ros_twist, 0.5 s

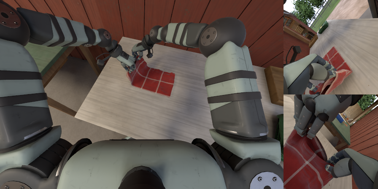R 601 25 903, -1 0 -100, 37 93 0, 0, tips 14 38 102, 17 49 105, 3 49 104, -11 46 102. L 491 70 925, 1 0 -100, 21 98 0, 0, tips 11 -35 105, 16 -43 106, 3 -43 106, -11 -39 102. Base. Head 0 64. Camera 118 1 1401, 44 0 -90, 0 -100 0

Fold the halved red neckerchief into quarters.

right_twist: {linear: {x: -0.022, y: -0.074, z: 0.050}, angular: {x: -0.01, y: -0.01, z: 0.08}}
right_gripper: {position: 0.000}
right_thumb: {thumb_x: 0.000, thumb_y: 0.000, thumb_z: 0.000}
right_index: {index_x: 0.000, index_y: 0.000, index_z: 0.000}
right_middle: {middle_x: 0.000, middle_y: 0.000, middle_z: 0.000}
right_ring: {ring_x: 0.000, ring_y: 0.000, ring_z: 0.000}
left_twist: {linear: {x: -0.030, y: -0.084, z: 0.057}, angular: {x: 0.01, y: 0.00, z: -0.12}}
left_gripper: {position: 0.000}
left_thumb: {thumb_x: 0.000, thumb_y: 0.000, thumb_z: 0.000}
left_index: {index_x: 0.000, index_y: 0.000, index_z: 0.000}
left_middle: {middle_x: 0.000, middle_y: 0.000, middle_z: 0.000}
left_ring: {ring_x: 0.000, ring_y: 0.000, ring_z: 0.000}
cmd_vel: {linear: {x: 0.000, y: 0.000}, angular: {z: 0.000}}
head: {pan: 0.00, tilt: 0.00}
